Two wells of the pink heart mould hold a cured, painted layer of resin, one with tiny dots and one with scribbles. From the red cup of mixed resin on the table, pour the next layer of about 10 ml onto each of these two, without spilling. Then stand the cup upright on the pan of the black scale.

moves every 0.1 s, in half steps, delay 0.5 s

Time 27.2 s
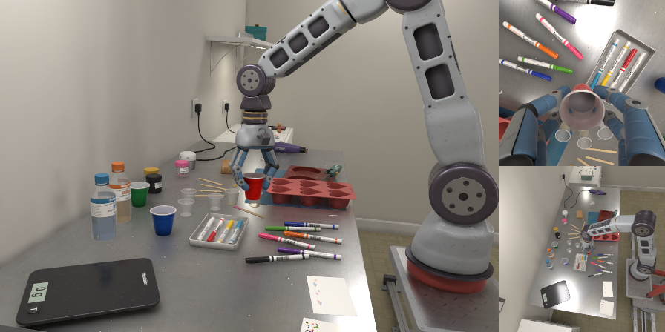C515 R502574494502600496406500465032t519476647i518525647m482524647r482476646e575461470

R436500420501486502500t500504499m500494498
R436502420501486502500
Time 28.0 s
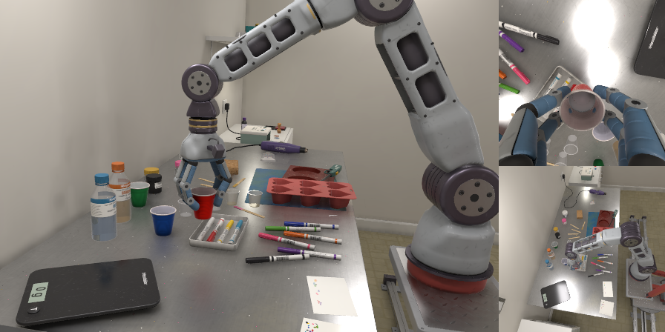C515 R474574460502600498415500447033t519476647i518525647m482524647r482476647e556470458

R439504425500488500500
R442506430500490500500
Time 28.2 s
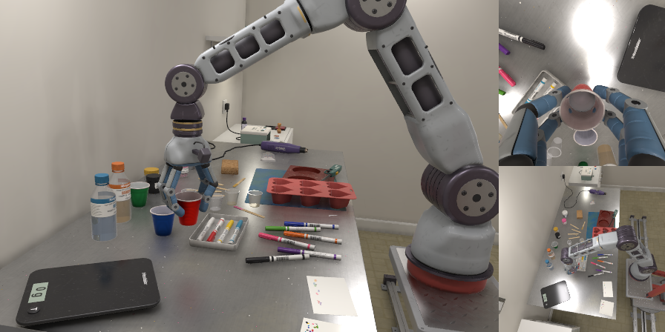C515 R468574451501600499418500443033t519476647i518525647m482524647r482476647e551473454

R449512437501492502500
R457516447501494502500
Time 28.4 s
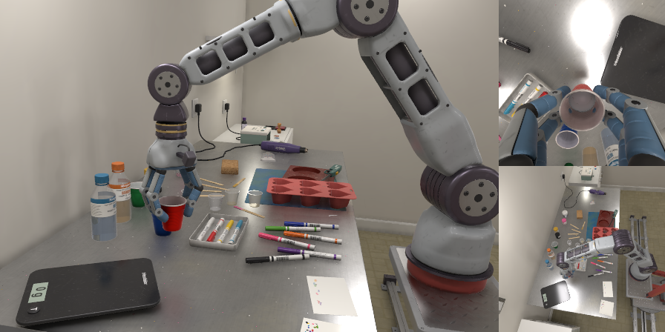C515 R461574443501600499420500439033t519476647i518525647m482524647r482476647e546477450

R462520455
R468522464498498501500
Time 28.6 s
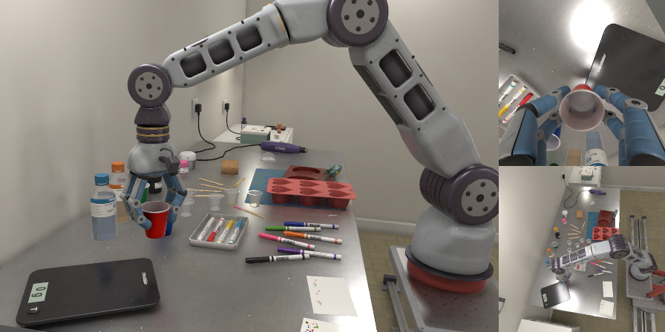C515 R454574435501600500424500435033t519476647i518525647m482524647r482476647e541483446

R476520470
R483516477
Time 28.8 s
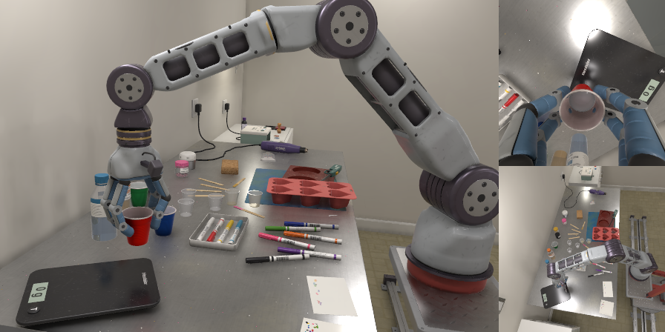C515 R448575427501600500426501433033t519476647i518525647m482524647r482476647e536488443

R490510487
hold
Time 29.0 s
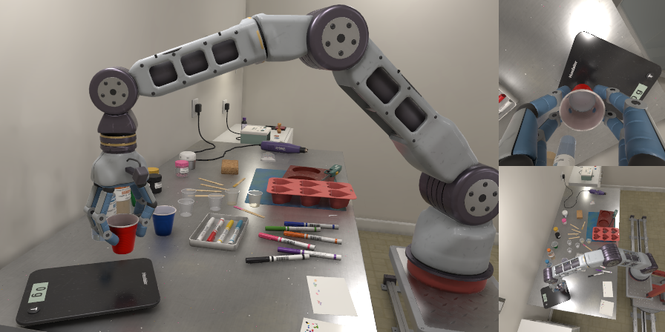C515 R444577422501600501427501431033t519476647i518525647m482524647r482476647e532493440

hold
hold
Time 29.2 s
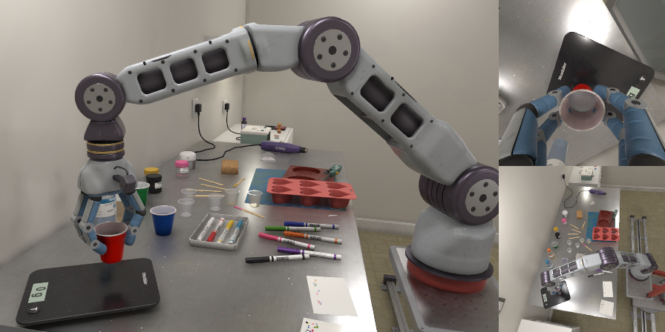C515 R441578419501600500428501431033t519476647i518525647m482524647r482476647e531495439

hold
hold
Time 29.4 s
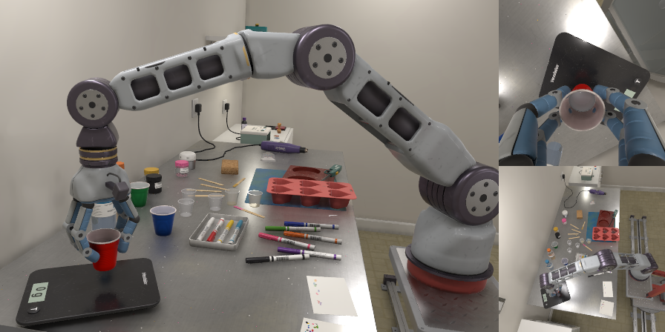C515 R439581416500600500428500431033t519476647i518525647m482524647r482476647e528499437

hold
R501500502
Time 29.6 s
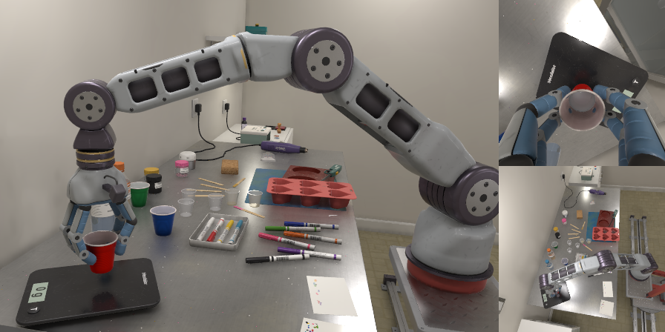C515 R439581416500600500428500431033t519476647i518525647m482524647r482476647e528499437

hold
hold
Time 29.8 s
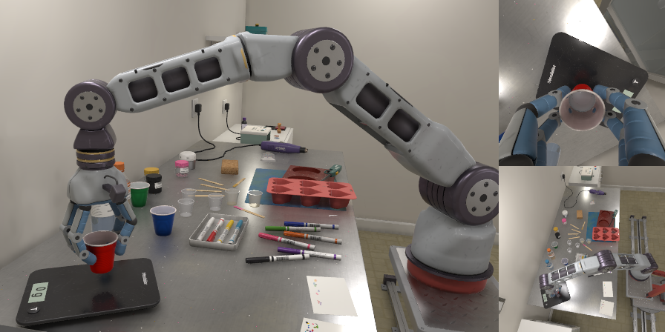C515 R439581416500600500428500431033t519476647i518525647m482524647r482476647e528499437

hold
R499514498
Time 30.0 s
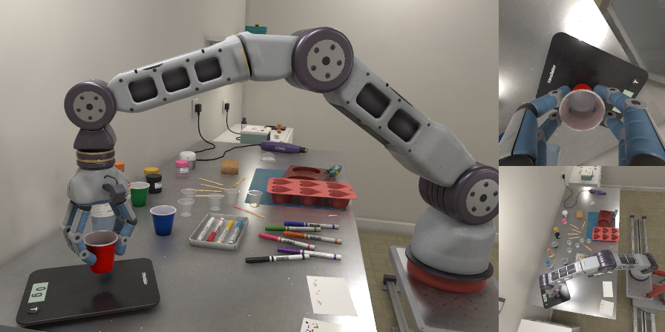C515 R439581416500600500428500431033t519476647i518525647m482524647r482476647e528499437

R499528498
R499534498
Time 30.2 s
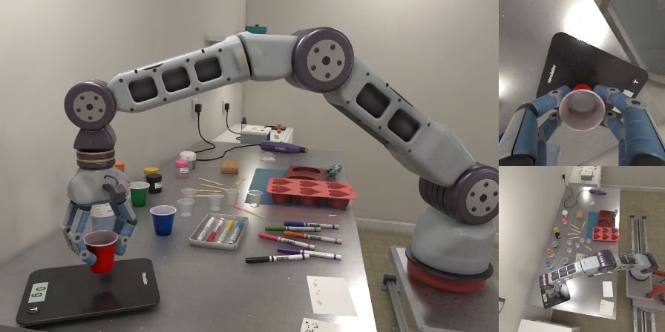C515 R439581416500600500428500431033t519476647i518525647m482524647r482476647e528498437

R500526500
R500520500
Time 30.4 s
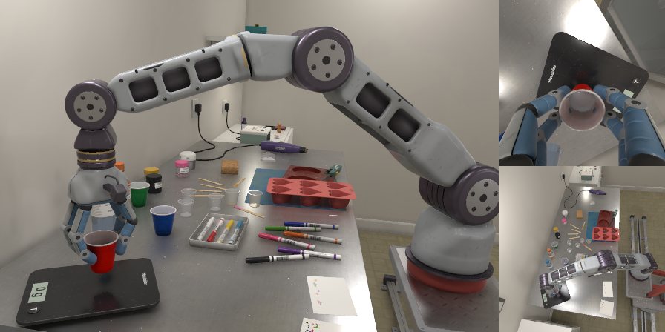C515 R439581416500600500428500431033t519476647i518525647m482524647r482476647e528498437

R500514500
R500508500
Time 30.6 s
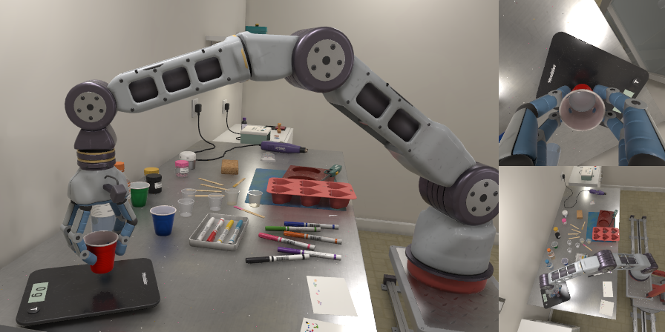C515 R439583416500600500428500431033t519476647i518525647m482524647r482476647e528499437

R500506500
hold
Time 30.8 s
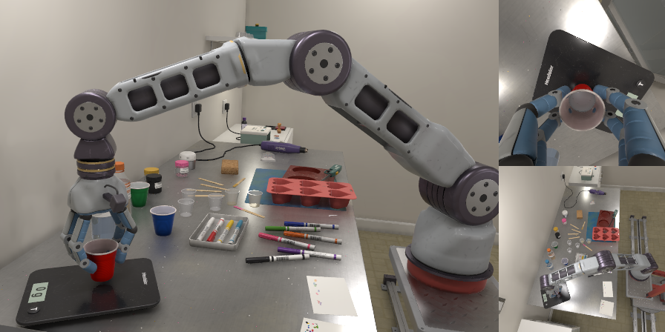C515 R439585416500600500428500431033t519476647i518525647m482524647r482476647e527500437

Rt500505498i499494498m499493498r499507498
Rt500504499i500495499m500495499r500506499
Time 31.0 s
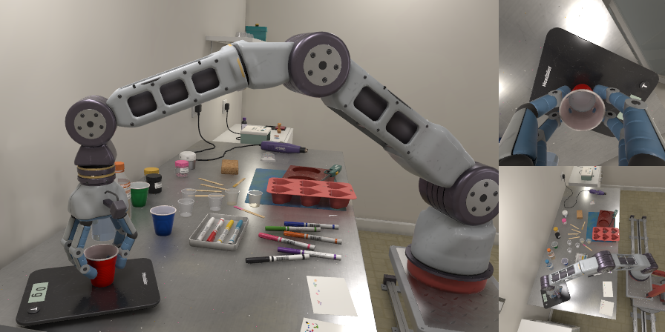C515 R439588416500600500428500431032t519476647i518525647m482524646r482476647e527501437

Rt500501500i500498500m500498500r500502500
Rt500499500i500501500m500501500r500499500
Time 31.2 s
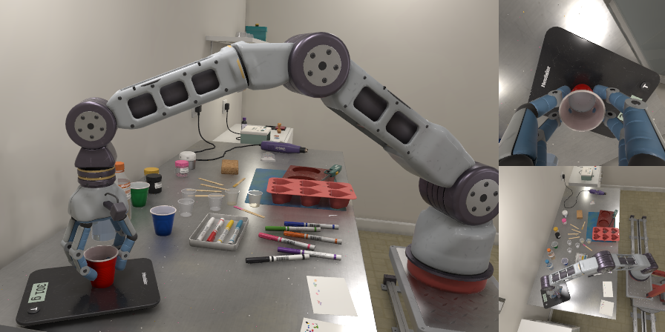C515 R439588416500600500428500431032t519476647i518525647m482524646r482476647e527501437

hold
Rt500499500i500501500m500501500r500499500
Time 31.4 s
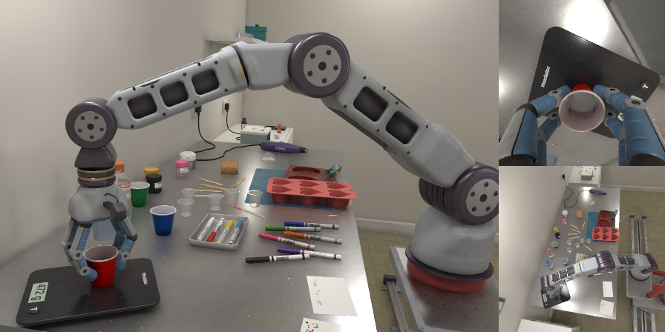C515 R439588416500600500428500431032t519476647i518525647m482524646r482476647e527501437

Rt500499500i500501500m500501500r500499500
Rt500497500i500504500m500503500r500496500
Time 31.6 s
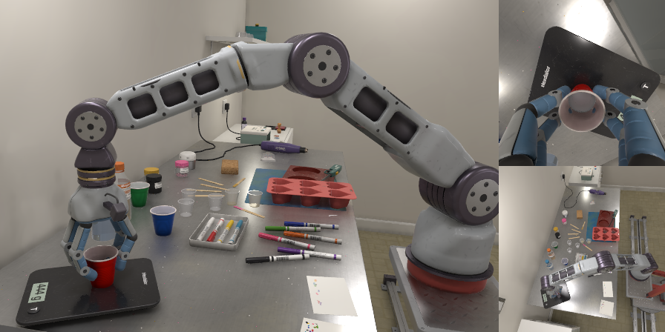C515 R439588416500600500428500431032t519477647i518524647m482524646r482476646e527501437

Rt500492500i500508500m500508500r500493500
Rt500490500i500509500m500511500r500491500
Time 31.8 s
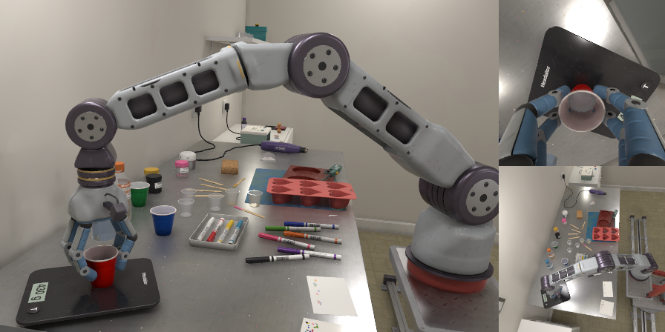C515 R439588416500600500428500431033t519476647i518525647m482524646r482476647e527501437

Rt500490500i500510500m500511500r500489500
Rt500492500i500508500m500508500r500491500
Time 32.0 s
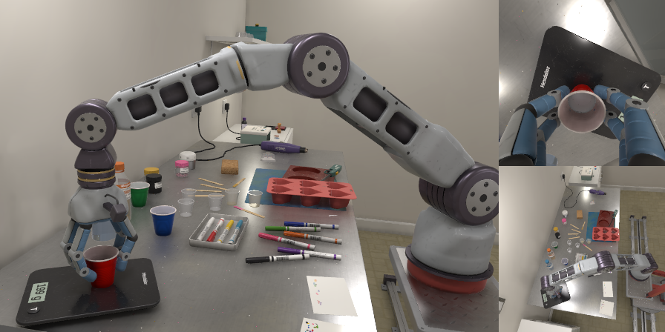C515 R439589416500600500428500431035t519475647i518526647m482525646r482475647e527501437

hold
hold
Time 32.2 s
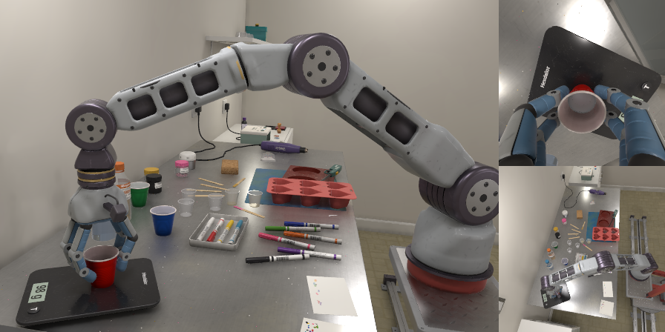C515 R439589416500600500428500431039t519473647i518528647m482527646r482473647e527501437

hold
R500498500
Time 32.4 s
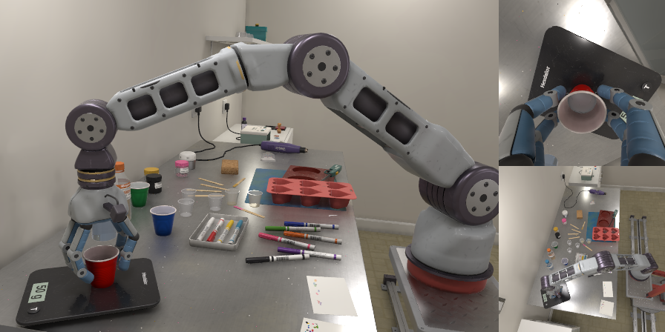C515 R439589416500600500428500431051t519466647i518534647m482534646r482467647e527501437

R500486500
R500470500
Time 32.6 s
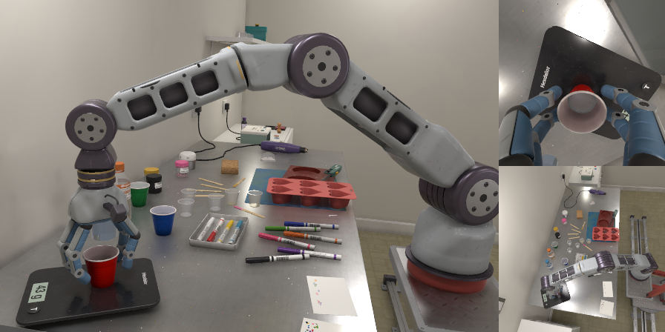C515 R439589416500600500428500431059t519462647i518538647m482538646r482463647e527501437

R500452500
R503440501
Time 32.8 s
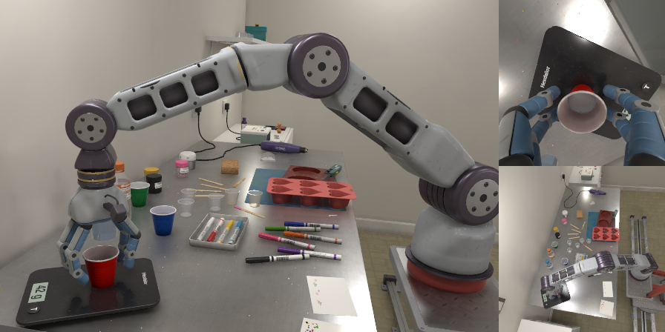C515 R439589416500600500428500431063t519460647i518540647m482539646r482460647e527501437

R511430503
R522430505
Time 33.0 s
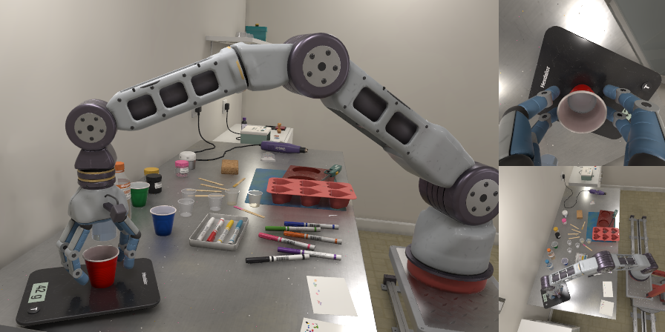C515 R439589416500600500428500431064t519460647i518540647m482539646r482460647e527501437

R530436507
R536446508
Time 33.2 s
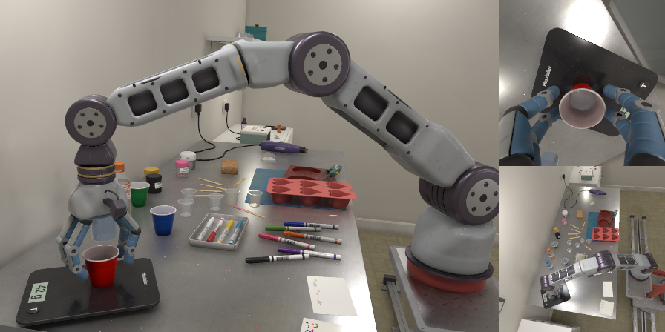C515 R439585416500600500428500431064t519460647i518540647m482539646r482460647e528499437

R533456508
R530462507
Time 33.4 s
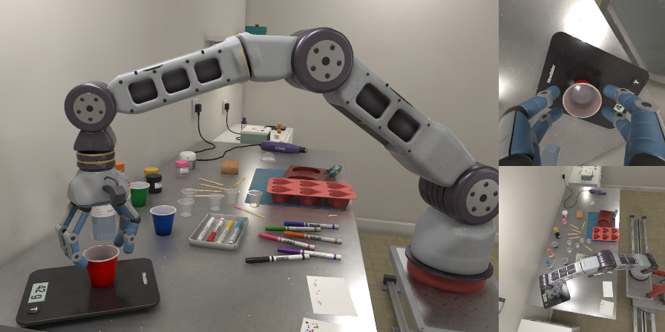C515 R439580416500600500428500431064t519460647i518540647m482539646r482460647e529498437

R525470506502500499500
R519476504
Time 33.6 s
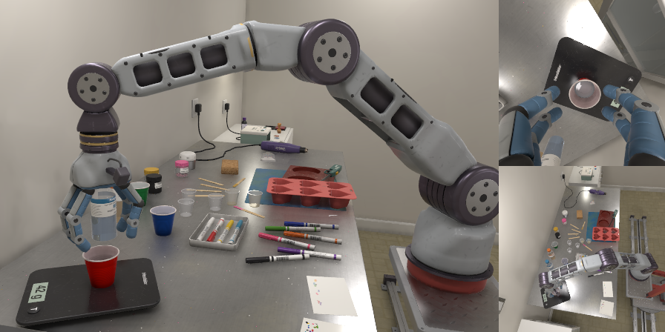C515 R442570417500600500428500431064t519460647i518540647m482539646r482460647e534492438

R510488501
hold
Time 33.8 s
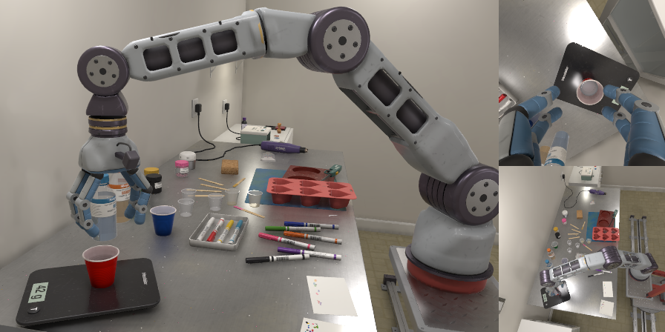C515 R446565418500600500428500431064t519460647i518540647m482539646r482460647e537487439

hold
hold
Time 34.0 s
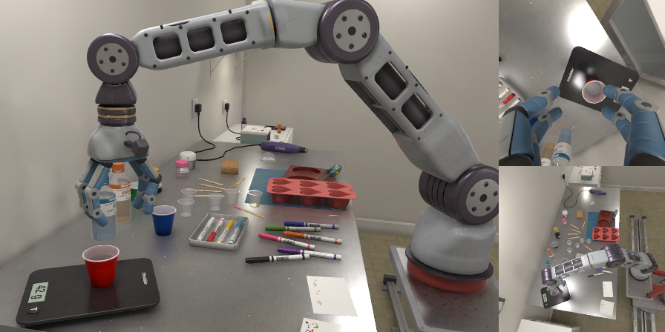C515 R449561418500600500428500431064t519460647i518540647m482539646r482460647e540484440

hold
hold
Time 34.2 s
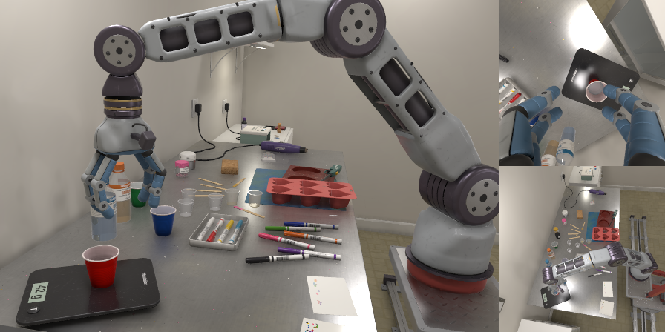C515 R451559419500600500428500431064t519460647i518540647m482539646r482460647e541483440

hold
hold
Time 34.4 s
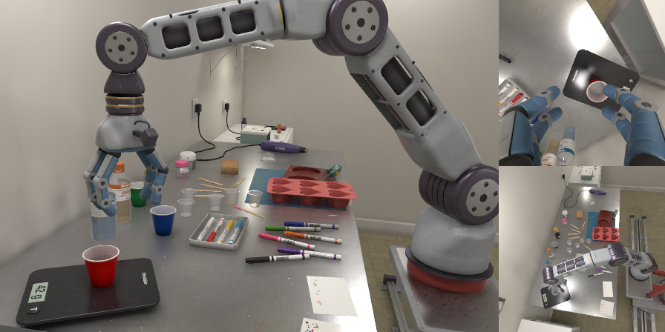C515 R451559419500600500428500431064t519460647i518540647m482539646r482460647e541483440

hold
hold
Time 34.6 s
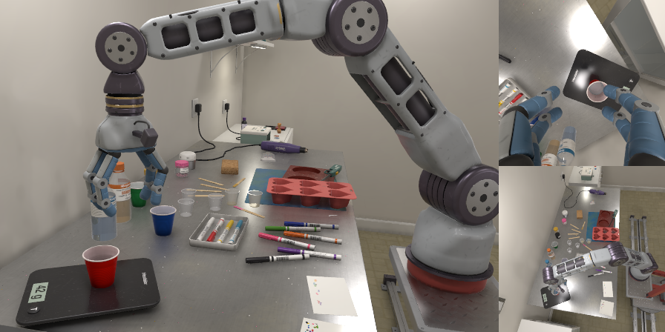C515 R451559419500600500428500431064t519460647i518540647m482539646r482460647e541483440

hold
hold
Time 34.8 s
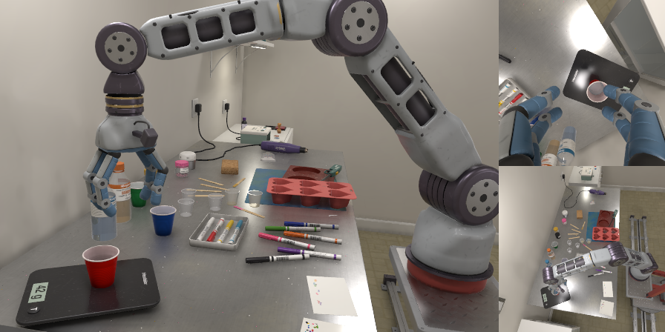C515 R451559419500600500428500431064t519460647i518540647m482539646r482460647e541483440

hold
hold
